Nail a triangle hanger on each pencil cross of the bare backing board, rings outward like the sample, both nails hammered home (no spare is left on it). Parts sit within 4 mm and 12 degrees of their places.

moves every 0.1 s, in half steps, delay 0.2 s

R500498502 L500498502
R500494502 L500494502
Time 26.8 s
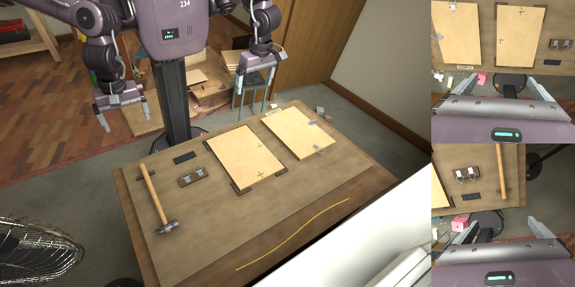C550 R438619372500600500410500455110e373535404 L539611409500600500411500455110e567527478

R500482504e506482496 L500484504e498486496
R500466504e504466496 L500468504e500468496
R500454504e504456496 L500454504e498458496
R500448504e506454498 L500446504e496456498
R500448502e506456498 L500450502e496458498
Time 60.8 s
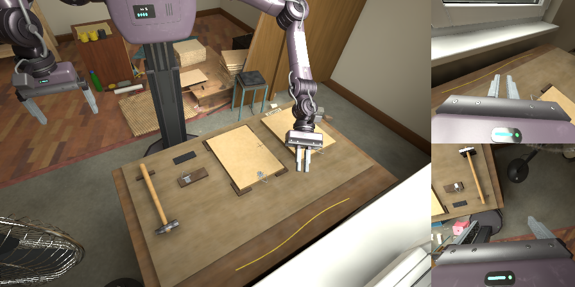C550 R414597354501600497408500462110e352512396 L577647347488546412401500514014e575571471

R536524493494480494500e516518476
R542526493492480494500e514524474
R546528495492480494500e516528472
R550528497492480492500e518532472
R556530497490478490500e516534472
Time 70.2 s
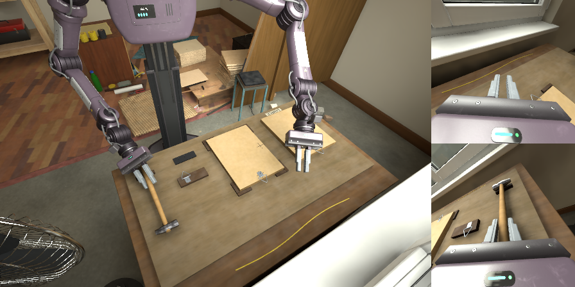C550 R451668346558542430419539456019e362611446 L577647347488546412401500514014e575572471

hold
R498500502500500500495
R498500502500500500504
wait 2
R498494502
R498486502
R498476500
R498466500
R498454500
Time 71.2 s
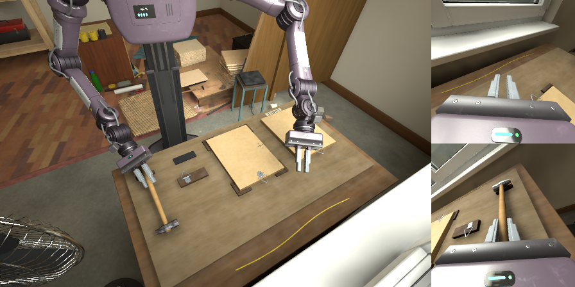C550 R451666346558543430419538456018e361610446 L577647347488546412401500514014e575572471

R498442500
R500432502496500498500
R506428504492498502500e482488496
R524438510482496508500e496498496
R542454517470494515500
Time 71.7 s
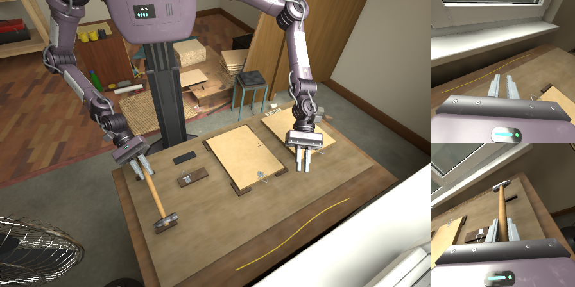C550 R452649347557542430418535454018e356607446 L577647347488546412401500514014e575571471

R556466523462492521500
R564470527460490525500
R566474527458490527500
R566474527456490527500
R566474529456490525500
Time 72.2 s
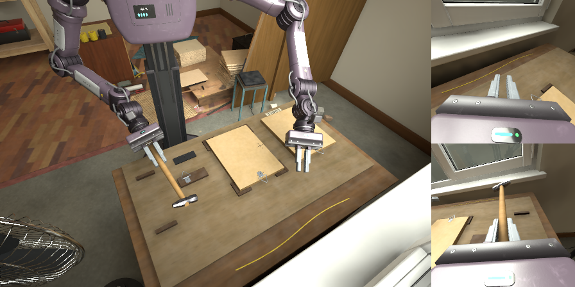C550 R469641353555528422419497442018e364612446 L577647347488546412401500514014e575572471

R568474529458490525500
R568474529458492527500
R568474529456492527500
R567474531456490527500
R566474529458490525500
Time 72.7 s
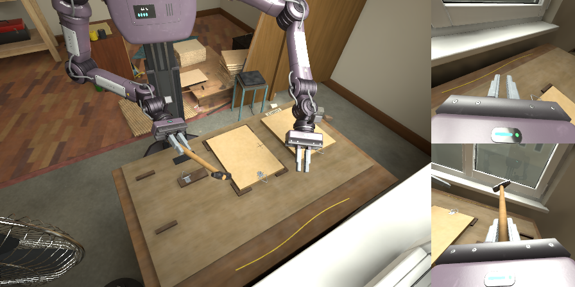C550 R489635361557511419431453445018e378617445 L577647347488546412401500514014e575572471

R566474529458492525500
R567474531458492525500
R567474531458490525500
R563476531460492525500
R548480525470494519500
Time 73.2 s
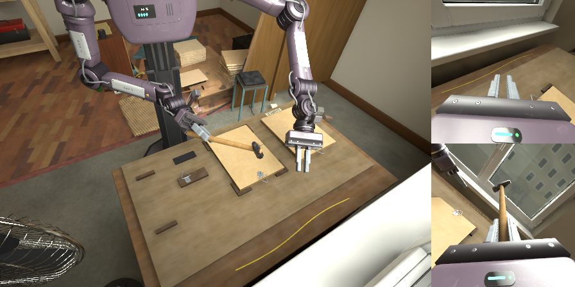C550 R508628368564495423452419466018e390619439 L577647347488546412401500514014e575572471

R532484517480496512500
R514492508488496504500
hold
hold
hold
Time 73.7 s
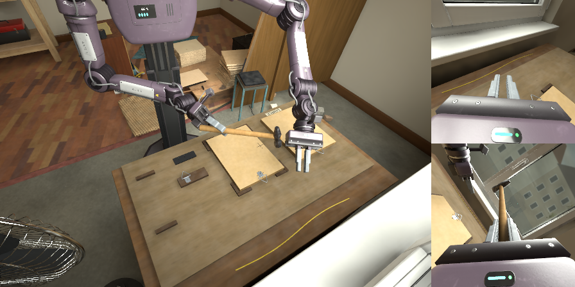C550 R514626371567491426461411476018e395619436 L577647347488546412401500514014e575572471

hold
hold
R496496502
R496494502
hold
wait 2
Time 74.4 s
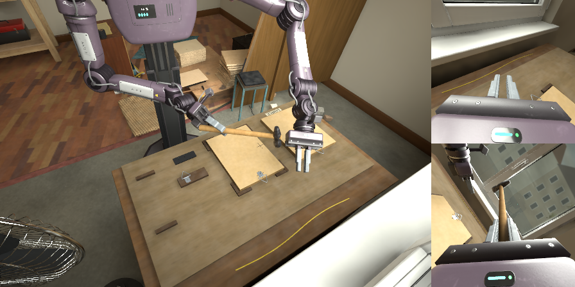C550 R514626371567491426461411476018e394619436 L577647347488546412401500514014e575572471

R500498502498502498500
R500522504502502504500
R482648518519500540500e496500506
R464734527531498567500e494500508
R488544508504500512500e498500500
R526302480473502442500e512498486
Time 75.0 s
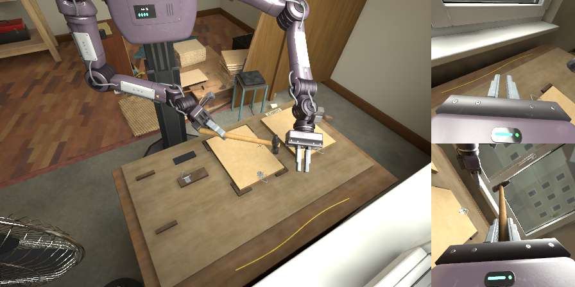C550 R511654374565519427487408464018e394619438 L577647347488546412401500514014e575572471

R526304480477502444500
R504450498494500484500
R476640516517498540500
R460734525529498567500
R486544508504500510500
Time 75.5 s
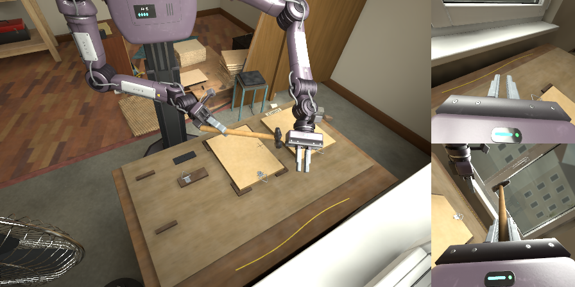C550 R515632372566497425466410473018e395619437 L577647347488546412401500514014e575571471

R528302482473502442500
R528304480477502446500e516498478
R502454498494500484500
R476644516517498540500
R460736525529498569500
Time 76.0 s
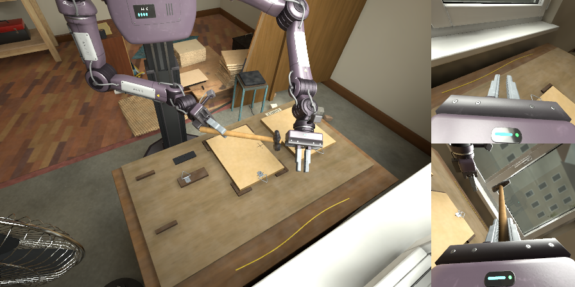C550 R515627371566492425461411475018e396619436 L577647347488546412401500514014e575572471

R486544508504500510500
R528300482473502440500
R528304482477500446500
R506428496490500478500
R496490500
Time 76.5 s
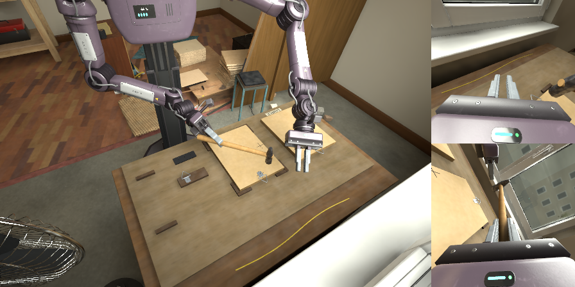C550 R515629372566493425462411475018e396619437 L577647347488546412401500514014e575571471

hold
hold
hold
R498496502
R494520504502500506500
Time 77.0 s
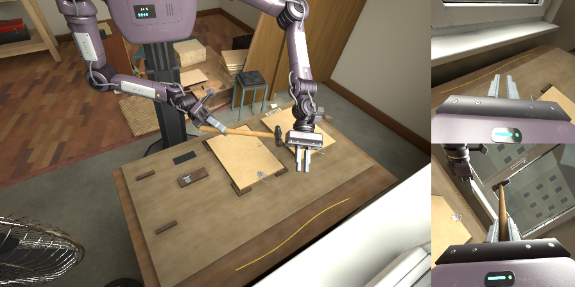C550 R515626371566490425460412476018e396619437 L577647347488546412401500514014e575571471

R476646516519498542500e488500500
R460734525529498567500
R486544506504500510500
R528302482475502440500
R528302482477502444500
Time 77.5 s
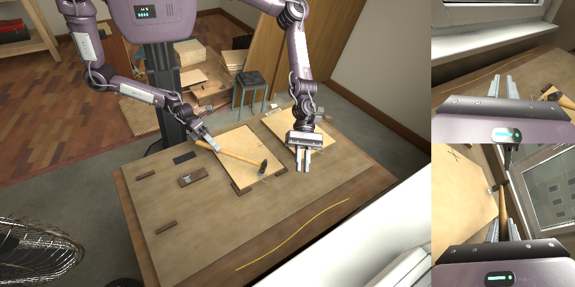C550 R511651374566514426482407467018e394619438 L577647347488546412401500514014e575572471

R504450500492500486500
R476642516515498540500
R458736523529498567500e492500508
R486544506506500510500e498500496
R530302483475502442500e514498484
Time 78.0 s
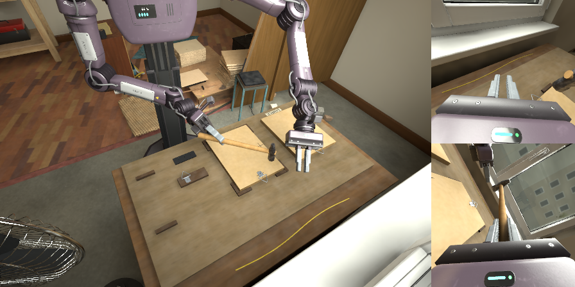C550 R510655374565518426486407465019e394619438 L577647347488546412401500514014e575572471

R528304484477502444500
R504452500492500484500
R474642514515498540500
R458736523529498569500
R486544506504500512500
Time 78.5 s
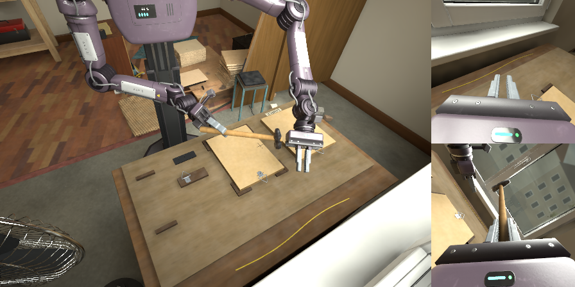C550 R513640373567504426473408470018e394619437 L577647347488546412401500514014e575572471

R528304484475502442500
R528304484477502444500
R504454500494500484500
R476642514515498538500e490500500
R458736523529498569500e492500504
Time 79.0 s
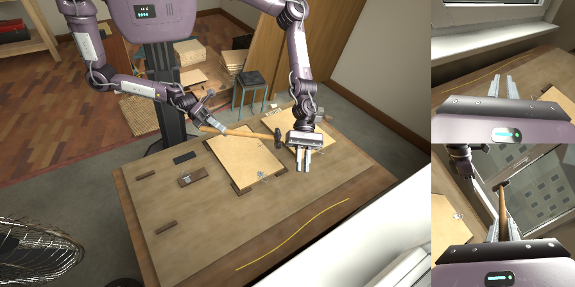C550 R515628372566493425462411475018e396619437 L577647347488546412401500514014e575572471

R486544506506500512500
R528302482475502440500
R528304484475502444500
R504452500492500486500
R476642516517498540500
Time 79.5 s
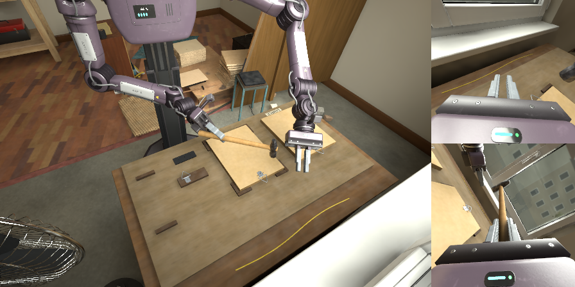C550 R515627371566492425461411475018e396619436 L577647347488546412401500514014e575571471

R458736523529498567500
R486544508504500510500e498500498
R528302482475502442500e512498480
R528304482477502446500
R508424496490500478500
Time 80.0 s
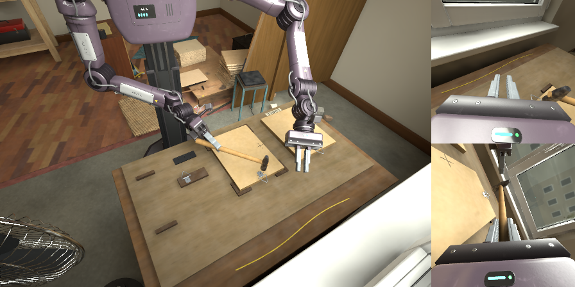C550 R514635372567499425468409472018e395619436 L577647347488546412401500514014e575571471

R498486502496500494500
hold
hold
hold
R496522504502500504500
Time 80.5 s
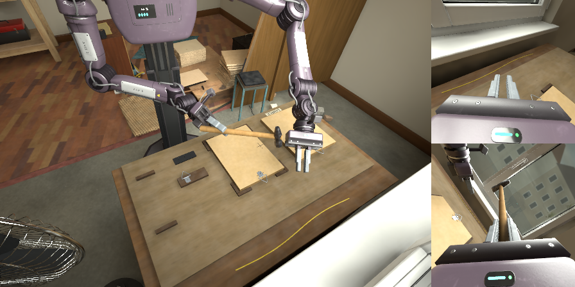C550 R515626371566490425460412476018e396619436 L577647347488546412401500514014e575571471

R478648516519498540500
R462736527529496567500
R486544508504500512500
R526302480475502442500
R526302480477502444500
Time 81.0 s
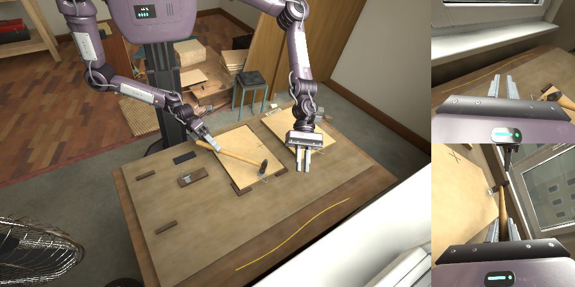C550 R511651374566514426482408467018e394619438 L577647347488546412401500514014e575572471

R502452498494500484500e506498490
R478642518515498540500e490500502
R462734525529498569500e494502510
R486544508504500510500e500500502
R526302482475502440500e514498488
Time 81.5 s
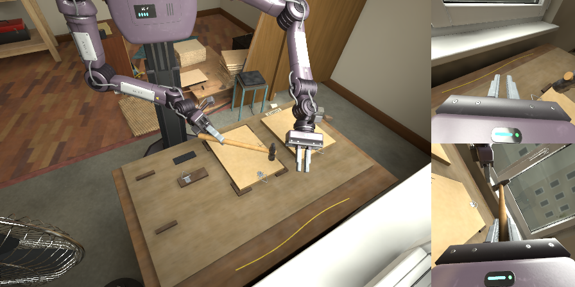C550 R511655374565519427487408464018e394619437 L577647347488546412401500514014e575572471

R526306482477502444500
R502454498492500486500
R476642516515498540500
R460736525529498569500
R488544508506500510500
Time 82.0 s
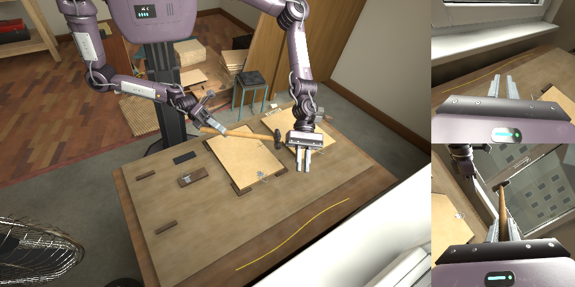C550 R514640373567504426473409470018e395619437 L577647347488546412401500514014e575571471

R528302480475502440500e514498484
R526304480477502444500e516498480
R504452498492500486500
R478642518515498540500
R460736527529498567500
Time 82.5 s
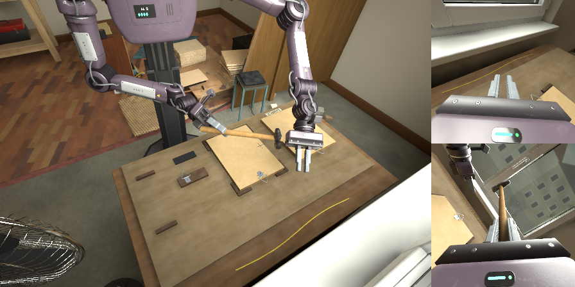C550 R515628372566492426461411475018e396619436 L577647347488546412401500514014e575572471

R486546508506500510500
R526302480475502442500e512498484
R526304480475502446500e516498480
R504454500492500486500e506500494
R478642518517498538500e490502508
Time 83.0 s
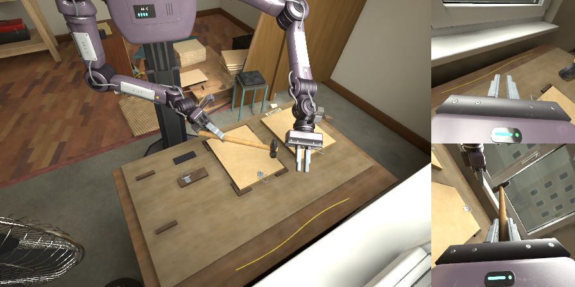C550 R515627371566491426461411475018e396619436 L577647347488546412401500514014e575571471

R460736527529498567500e494502512
R486546508504500512500
R526302480475502442500
R526304480477502444500
R504452498494500486500
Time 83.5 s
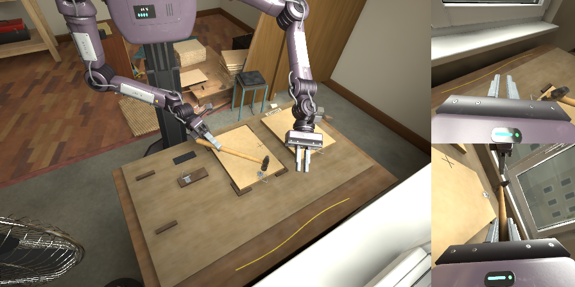C550 R514635372567499426467410472018e395619436 L577647347488546412401500514014e575571471

R478642516517498540500
R460736527529498567500
R486544508504500510500
R526302480475502442500e512498482
R526304480475502444500e516496478
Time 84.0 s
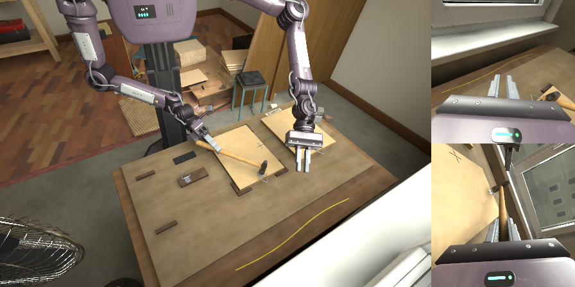C550 R511651374566514426481408466018e395620438 L577647347488546412401500514014e575572471

R504452500492500484500
R478644518517498540500
R460736527529498569500
R486544508504500512500
R526304480475502442500
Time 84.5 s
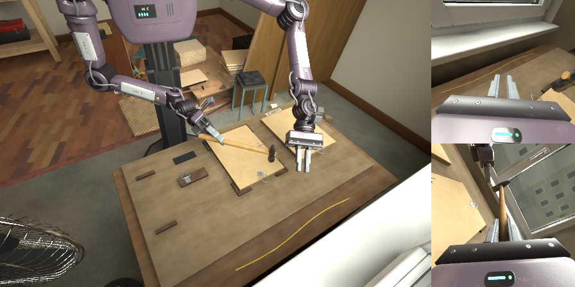C550 R511655374565518427486408464018e395619438 L577647347488546412401500514014e575571471

R526306480477502444500e514498480
R506426496
R498490502496500496500
hold
hold
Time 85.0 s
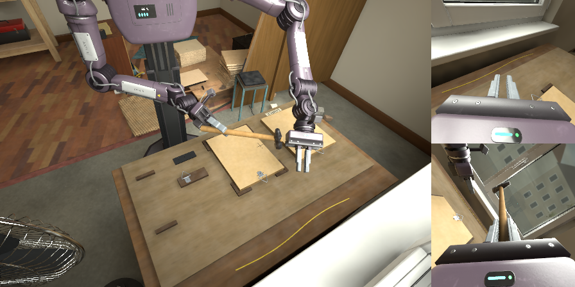C550 R515627372566490425460412476018e396619436 L577647347488546412401500514014e575572471

R498494502500500500500
R496516506504500508500
R480644520519498544500
R463734531531496569500
R488544508504500510500
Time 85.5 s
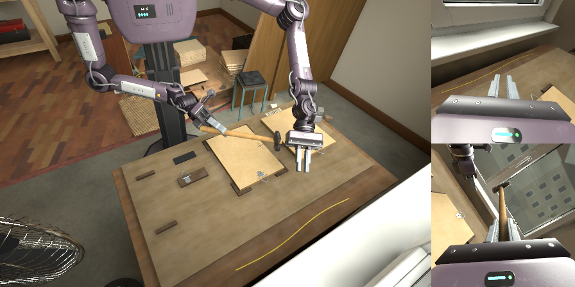C550 R514640373567506426474408470018e395619437 L577647347488546412401500514014e575571471

R526300478473504440500
R524304478475502446500e516498478
R502452498492500486500
R478644518517498540500
R461736529531496567500
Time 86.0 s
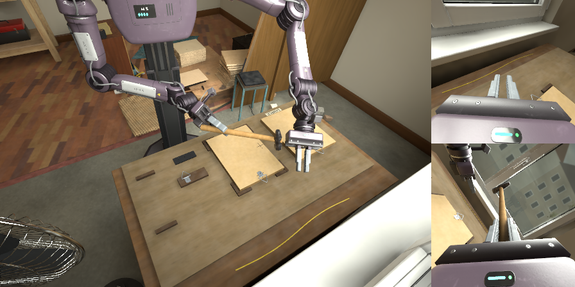C550 R515628372566493425463411475018e396619436 L577647347488546412401500514014e575572471

R486544510506498510500
R524304478473504442500e512498482
R526304478475504446500e518498480
R504454498492500486500
R478642518517498538500
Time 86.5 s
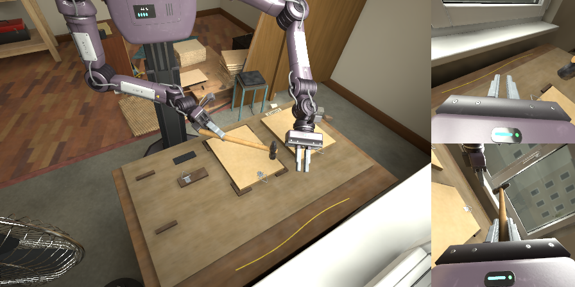C550 R515627372566493425462411475018e396619436 L577647347488546412401500514014e575571471

R461736529531496567500
R486546510506498512500
R524302478473504442500e512498482
R526304478475504446500e518498480
R504452498492500486500
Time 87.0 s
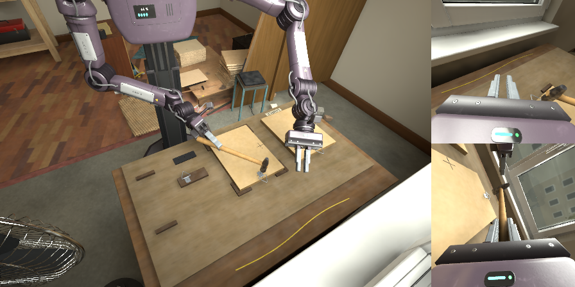C550 R514635373566500425469409472018e395619436 L577647347488546412401500514014e575571471

R478642518517498538500
R461736529531496567500
R486546510504498512500
R526302478473502442500
R526304478475504444500e518498480
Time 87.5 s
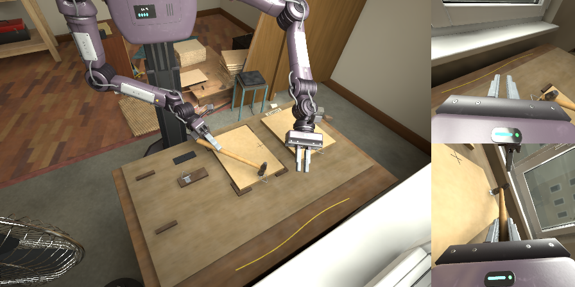C550 R512651375566515427483407466018e394619438 L577647347488546412401500514014e575572471

R502452496492502486500
R478642520517498540500
R461736531531496567500
R486546508506498510500
R526302476473502442500
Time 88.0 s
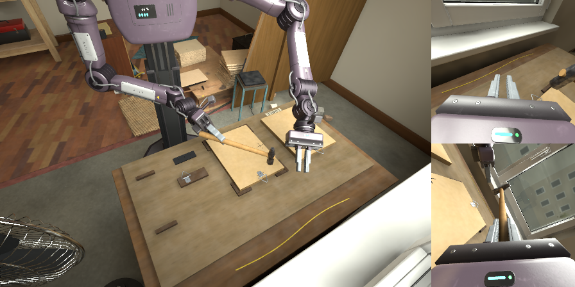C550 R511655375565520427488408464018e395620438 L577647347488546412401500514014e575572471

R526304478475504446500
R506428496490502478500e510498488
R496490502
hold
R496498502498500498500
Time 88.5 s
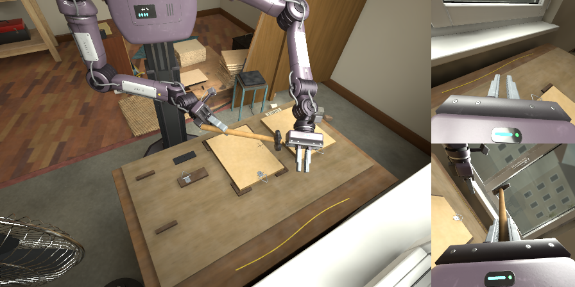C550 R516626372566491425461411476018e396619435 L577647347488546412401500514014e575572471

R498498504
R498524508500502504500
R482650524517498540500
R467736535531494567500
R486544508506498512500
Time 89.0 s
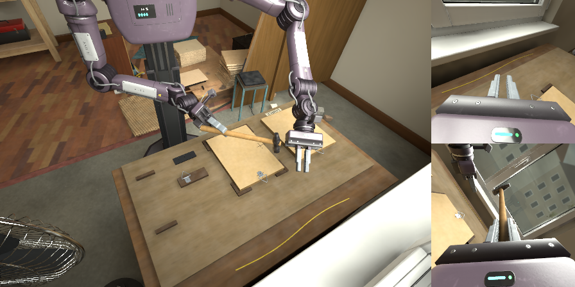C550 R513648375566512426481408467018e396619437 L577647347488546412401500514014e575571471

R522300474473504442500
R522304474473506446500
R502452496492502486500
R480644522517496538500e488500502
R463736535531494567500e490500506
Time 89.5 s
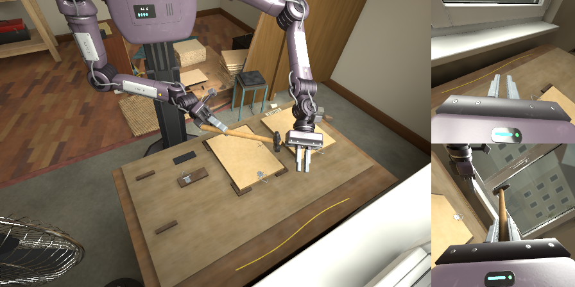C550 R516628372565493425462411476018e397619437 L577647347488546412401500514014e575572471

R486544508506500512500
R524302474473504442500
R522306474473504446500
R502456498492502486500
R480642522519498538500
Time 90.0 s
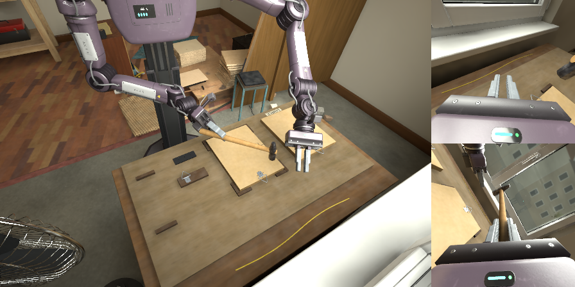C550 R516627372565491425461411477018e397619436 L577647347488546412401500514014e575571471

R465734535533494567500
R486546508504498512500e496500496
R522304472471504441500e512498476
R522304474475504446500
R502454498492500486500
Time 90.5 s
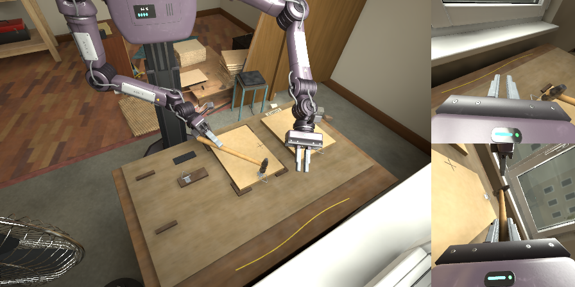C550 R515635373566499425468409473018e396619437 L577647347488546412401500514014e575572471

R480642522517496538500
R463736535533496567500
R486544510506500512500
R524302474471504441500
R524304474473504446500
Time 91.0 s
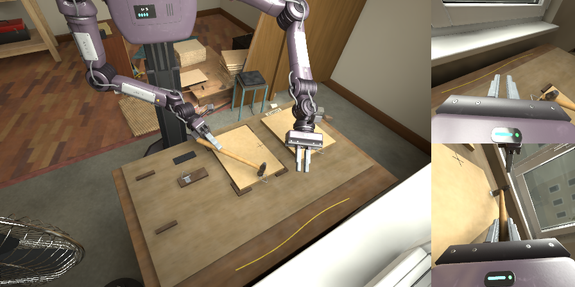C550 R512651376566514426483407466018e395620439 L577647347488546412401500514014e575572471

R502454496492500486500e506498490
R478644522519496538500e488500502
R463736535533496567500
R488546510504500512500
R524302474471504441500
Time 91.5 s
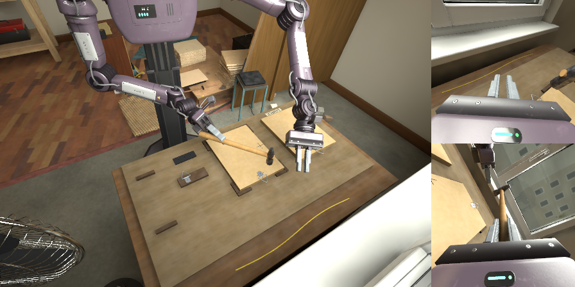C550 R512655376565520427487408464018e395619438 L577647347488546412401500514014e575572471

R522304474475504446500
R504428494490502478500
hold
R496498502498500498500
R496498502
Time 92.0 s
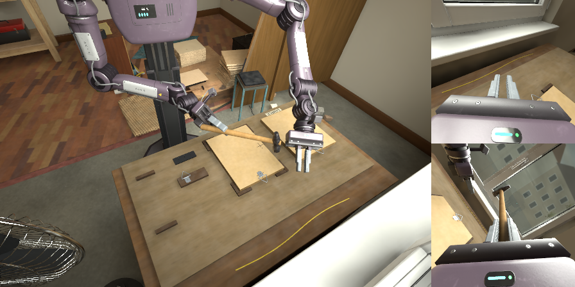C550 R516626372565490425460411477018e397619437 L577647347488546412401500514014e575572471

hold
R500496502498500498500
R502496504496500498500
R494578516508498520500
R475724538531494563500e492502512
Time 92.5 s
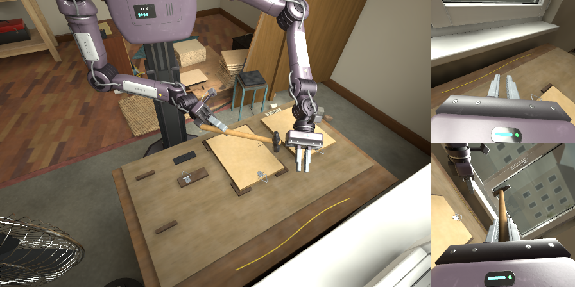C550 R516626372565489425460411478018e398619437 L577647347488546412401500514014e575571471

R476662528523496544500e494500506
R506398486485504470500e506498490
R525278466469506437500
R512364482481502462500
R492548510506498514500
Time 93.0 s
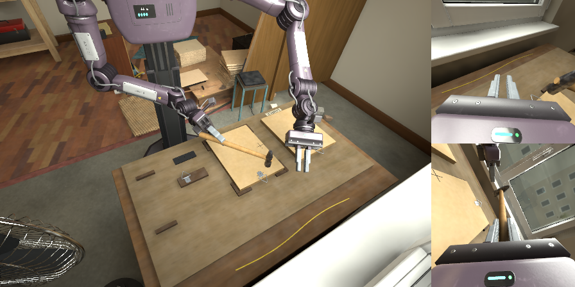C550 R516630373565494425464410476018e398619437 L577647347488546412401500514014e575571471

R471720536531494563500
R473662530523496544500
R506396488485504470500
R527280466469506439500
R512364480479504460500
